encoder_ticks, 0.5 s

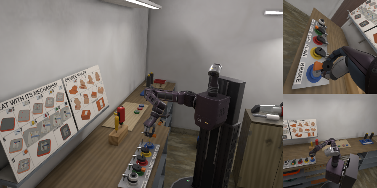R joints 89 64 -88 133 56 -75 68, 446 -173 113, 0 0 -100, 100 10 0, 33, tips 14 14 105, 20 58 105, 5 61 105, -8 36 47, -18 35 43. Torso joints 558. Base. Camera 1326 761 817, -61 -72 -32, -77 64 4
3061,2776,1043,3565,2689,1190,2820,33,14,14,105,20,58,105,5,61,105,-8,36,47,-18,35,43,558,0,0,2048

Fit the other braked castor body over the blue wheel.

3034,2775,1014,3563,2638,1216,2838,19,14,38,99,18,47,102,5,48,100,-8,36,47,-18,35,43,557,0,0,2048
